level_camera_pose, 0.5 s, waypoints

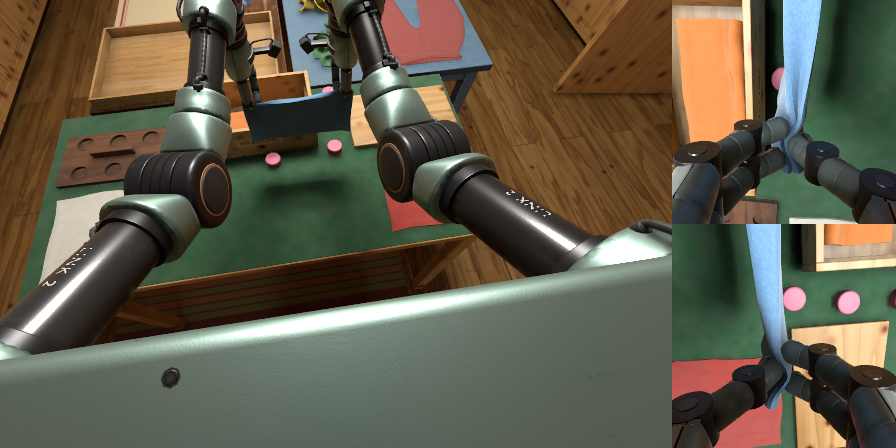R 14 507 560, -1 100 7, -15 -8 99, 0, tips 0 -9 146, 12 6 147, -12 6 147. L -184 508 529, -1 100 7, 15 7 -99, 0, tips 0 11 146, 12 -4 147, -12 -5 147. Base. Camera 770, 0 91 42, 100 0 0
R503627390499600507485492599000t500500500i500500500m500500500 L454627382499600507515507401000t500500500i500500500m500500500 B500500500

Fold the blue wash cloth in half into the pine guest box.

Rt500524487i500481490m500482491 Lt500477488i500517491m500517492 B616561501
